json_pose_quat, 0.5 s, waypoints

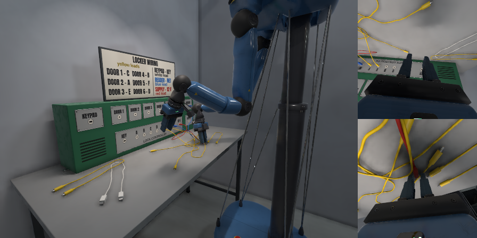R 349 75 823, -25 9 -96, -32 -95 0, 18. L 354 449 988, 47 -7 -88, 15 99 0, 30. Base. Camera -133 1027 1157, 57 -80 -17, -81 -58 -2
{"right": {"position": [0.349, 0.075, 0.823], "rotation": [0.023, -0.977, 0.163, 0.134], "gripper": 0.018}, "left": {"position": [0.354, 0.449, 0.988], "rotation": [0.242, 0.073, 0.967, -0.019], "gripper": 0.030}, "base": [0.000, 0.000, 0.000]}

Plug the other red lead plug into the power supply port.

{"right": {"position": [0.364, 0.070, 0.818], "rotation": [0.024, -0.977, 0.164, 0.132]}}
